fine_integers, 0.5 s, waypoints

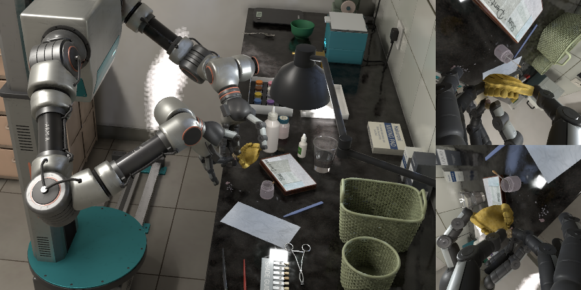R 529 -284 112, 61 40 -69, -61 -31 -73, 6, tips 0 -11 145, 23 84 142, 0 12 147, -23 80 144. L 573 -264 113, 41 -67 -62, 71 -19 68, 69, tips 0 46 145, 23 -78 145, 0 -42 147, -23 -78 145. Camera 583 -1553 1000, -6 83 -56, 99 10 4
52944,-28435,11156,-20395,12101,-4549,560,0,-1110,14476,2303,8374,14225,0,1220,14703,-2303,8037,14386,57278,-26364,11300,19170,11474,40,6941,0,4552,14484,2303,-7795,14481,0,-4159,14652,-2303,-7794,14481

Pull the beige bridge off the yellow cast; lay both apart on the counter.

52669,-29014,11525,-20399,12098,-4527,0,0,-585,14269,2303,8149,14369,0,248,14343,-2303,7994,14406,57240,-26273,11276,19171,11476,44,5451,0,2140,14098,2303,-7884,14466,0,-647,13764,-2303,-7884,14467
